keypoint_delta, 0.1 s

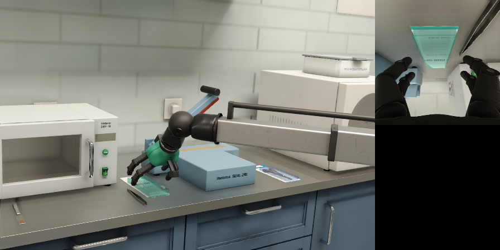R -89 434 1370, -36 76 54, -83 0 -55, 102, tips 18 -59 147, 18 59 147, -18 59 147, -18 -59 147. Camera 486, 1 20 98, 100 -6 0

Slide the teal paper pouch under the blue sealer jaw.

R501506499502498505494498500t500500500i500500500m500500500r500500500
